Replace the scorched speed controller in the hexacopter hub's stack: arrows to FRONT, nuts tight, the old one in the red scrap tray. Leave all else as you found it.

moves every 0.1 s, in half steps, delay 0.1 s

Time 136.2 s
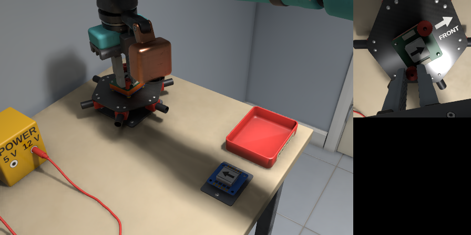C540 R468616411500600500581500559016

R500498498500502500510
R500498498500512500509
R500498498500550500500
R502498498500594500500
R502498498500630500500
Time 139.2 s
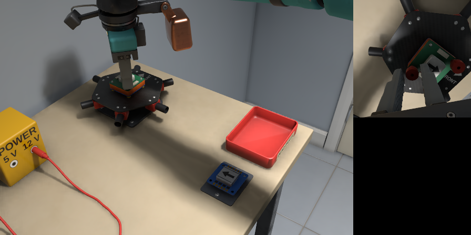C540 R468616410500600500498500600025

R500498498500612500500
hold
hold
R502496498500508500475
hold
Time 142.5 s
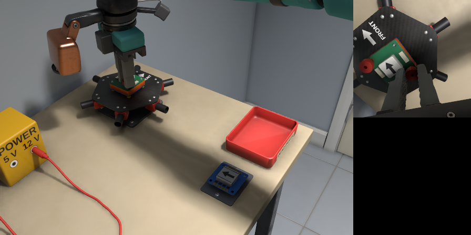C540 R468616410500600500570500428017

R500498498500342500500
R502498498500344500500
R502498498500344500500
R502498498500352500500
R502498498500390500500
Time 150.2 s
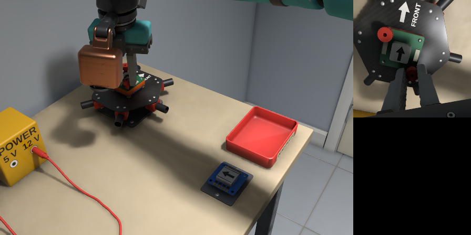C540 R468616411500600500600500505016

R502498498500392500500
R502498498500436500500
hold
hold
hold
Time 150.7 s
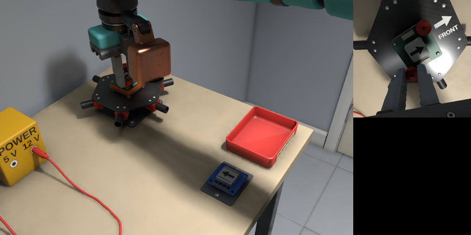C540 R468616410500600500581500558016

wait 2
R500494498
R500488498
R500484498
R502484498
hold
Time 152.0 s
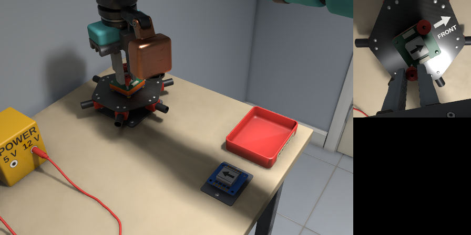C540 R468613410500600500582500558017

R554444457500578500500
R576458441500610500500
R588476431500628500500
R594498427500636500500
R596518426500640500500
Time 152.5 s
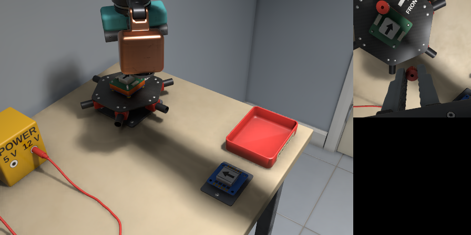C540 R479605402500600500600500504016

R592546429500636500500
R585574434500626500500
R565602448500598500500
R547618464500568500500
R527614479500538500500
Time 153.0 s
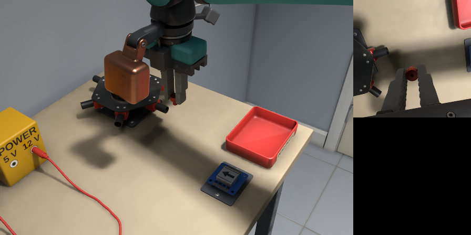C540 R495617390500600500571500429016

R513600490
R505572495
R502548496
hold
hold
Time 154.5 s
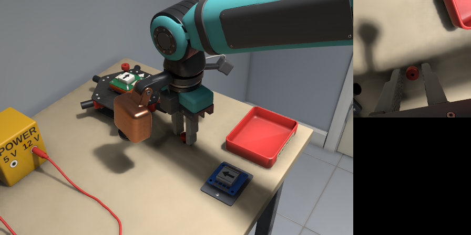C540 R498633388500600500562500422028

R495410505500506502500
R486390516500520500500
R474382533500536500500
R455390553500558500500
R440406573500580500503
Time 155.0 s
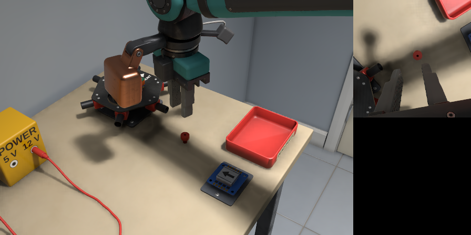C540 R494614392500600500550500413028

R426434589500598500500
R417458600500610500500
R412478608500616500500
R409490609500618500500
R411500610502618500500
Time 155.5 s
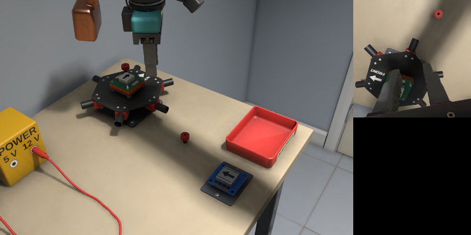C540 R479605410500600499483499402031

R414508604502614500500
R433530582502590500500
R453550554502560500500
R476560527500532500500
R491554511
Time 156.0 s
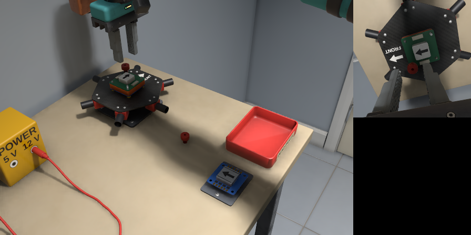C540 R466611425500600500433500426031

R498536502
hold
R500506498502500500500
hold
hold
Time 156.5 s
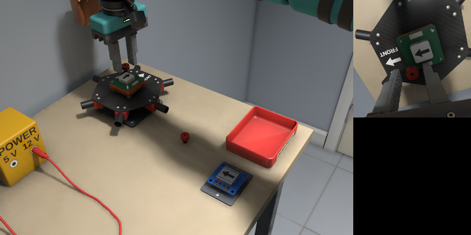C540 R466616426500600500431500428031

hold
R500498498500500500468
hold
hold
hold
hold
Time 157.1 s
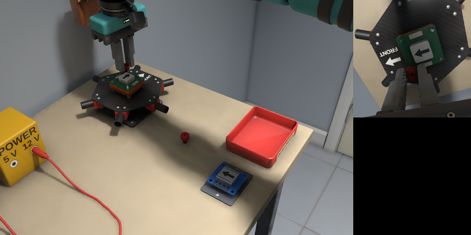C540 R466616426500600500431500428016

hold
R500496498500454500500
R500496498500408500500
R500496498500366500500
R502496498500350500500
R502496498500344500500
R502496498500344500500
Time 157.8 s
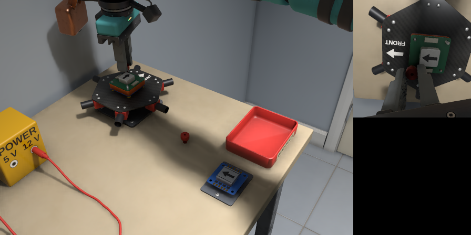C540 R466616426500600500489500401016

R502496498500344500500
R500498498500344500500
R500498498500342500500
R500498498500342500500
R500498498500342500500
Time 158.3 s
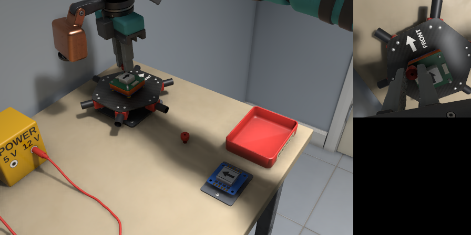C540 R466616426500600500580500440016

R500498500500344500500
R500498500500344500500
R500498500500352500500
R500498500500388500500
hold
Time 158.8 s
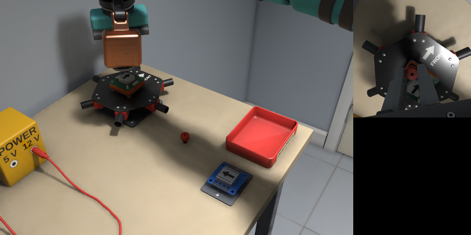C540 R466616426500600500593500537016

hold
hold
hold
hold
R500498498500500500500
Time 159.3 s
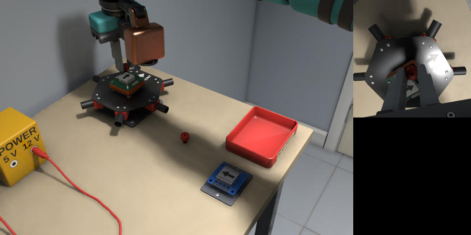C540 R466616426500600500584500555016

hold
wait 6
R500498498500500500510
R502498498500502500508
R502498500502512500500
R502496500502550500500
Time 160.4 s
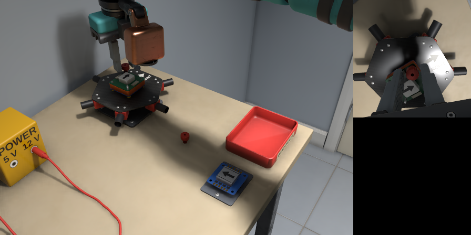C540 R466616426500600499584500554024

R502496500502594500500
R500496498500630500500
R500496498500648500500
R500496498500654500500
R500498498500656500500
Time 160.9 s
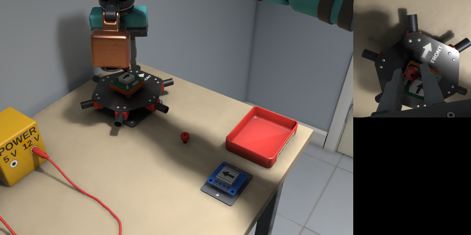C540 R466616426500600500598500481024

R502498498500656500500
R502498498500656500500
R502496498500656500500
R500496498502656500500
R500496498502656500500
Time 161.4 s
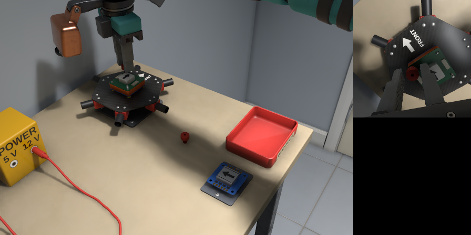C540 R466616426501600499534499406024

R500498498502656500500
R500498498502656500500
R500498498502656500500
R500498498502656500500
R502496498500656500500
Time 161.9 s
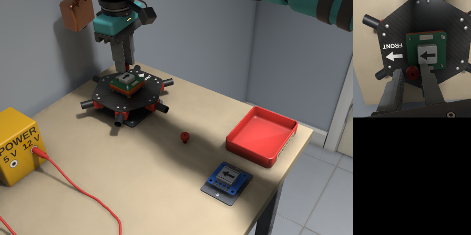C540 R466616426500600500436500423024

R502496498500656500500
R502496498500656500500
R500498498502658500500
R500498498502658500500
R501498496500656500500
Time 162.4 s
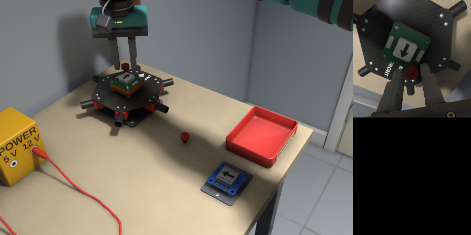C540 R466616426500600500401500516024

R501496496500656500500
R500496498500656500500
R500496498500656498500
R500498498500656500500
R500498498500656500500
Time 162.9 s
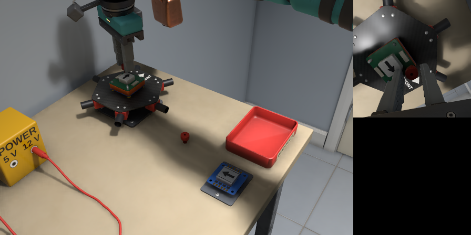C540 R466616426500600500463500593024

R502498498500656500500
R502496498498650500500
R502496498498610500500
R500498498498566500500
R500498498
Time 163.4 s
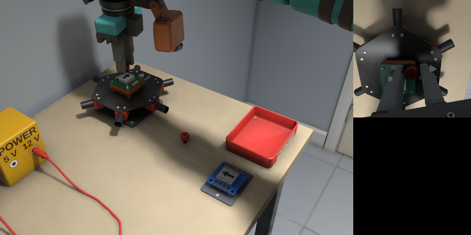C540 R466616426500600500546500589024

R500498498500508500475
hold
hold
hold
hold
hold
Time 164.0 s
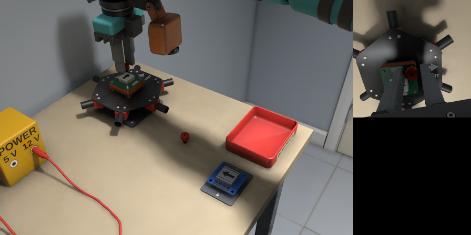C540 R466616426500600500550500587016

hold
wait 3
R502496498500454500500
R502496498500408500500
R502496498500368500500
R502496498502352500500
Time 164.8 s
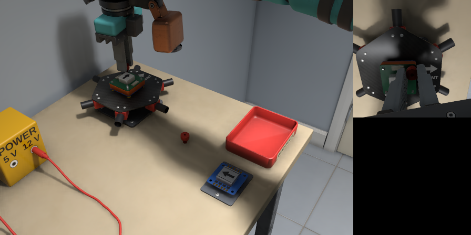C540 R466616426500600499526501597016

R502496498502346500500
R502496498502344500500
R502496498500344500500
R502496498500344500500
R502496500500344500500
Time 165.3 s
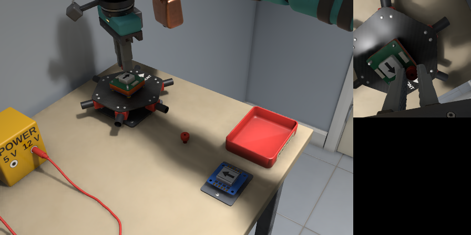C540 R466616426500600500432500573016

R502498500500342500500
R502498500500342500500
R502498500500342502500
R502498498500344502500
R502498498500344502500
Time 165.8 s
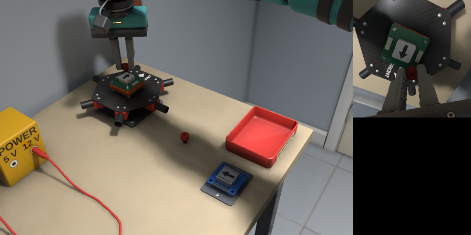C540 R466616426500600500402500478016

R502498498500344500500
R502498500500344500500
R502498500500342500500
R502498500500342500500
R502498500500342500500
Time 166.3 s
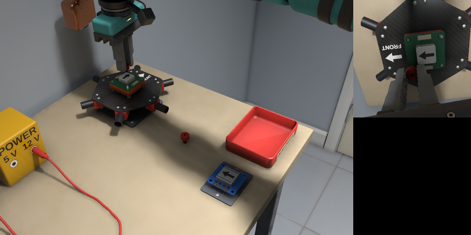C540 R466616426500600500469500405016

R502498498500344500500
R502498498500344500500
R502498498500344500500
R502498498498342500500
R502498498498342500500
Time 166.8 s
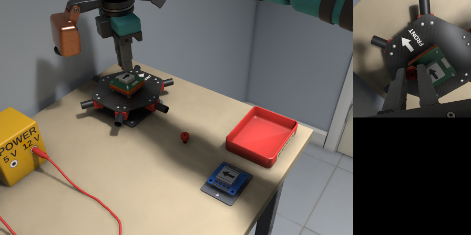C540 R466616426500600501566501425016

R502498498500342498500
R502498498500344498500
R502498498500344498500
R502498498500352498500
R502498498500390500500
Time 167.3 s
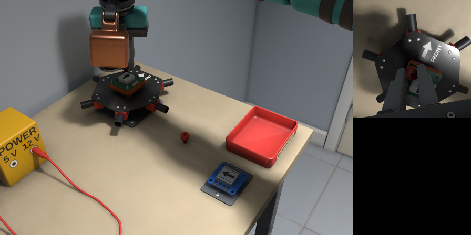C540 R466616426500600500598501519016

R502498498500434500500
hold
hold
hold
hold
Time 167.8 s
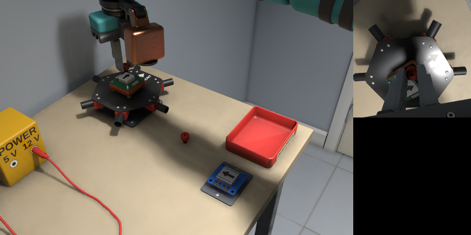C540 R466616426500600500584501555016

R502498498500502498510
R502498498500512498509
R500498498500550500500
R500496498500594500500
R500496498500630500500
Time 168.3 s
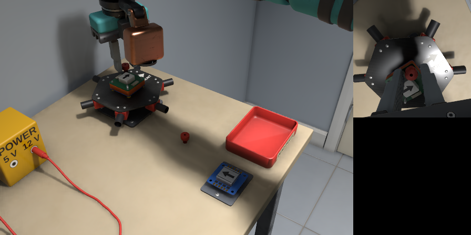C540 R466616426500600500589500545025

R500496498500648500500
R500498498500654500500
R500498498502656500500
R500498498502656500500
R502498498502656500500
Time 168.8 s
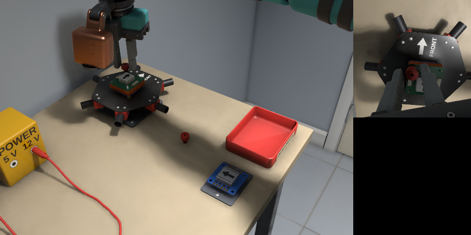C540 R466616426500600500588500452025

R502496498500656500500
R502496498500656502500
R500496498500658502500
R500498498502658500500
R500498498500656500500
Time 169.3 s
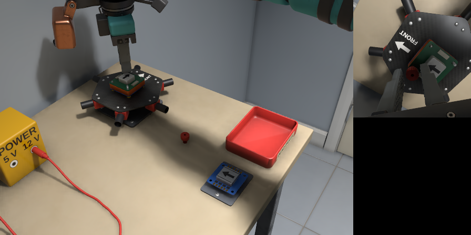C540 R466616426500600500503500400025

R500498498500656500500
R500496498500656500500
R502496498502656500500
R502496498502656498500
R502498498500656498500
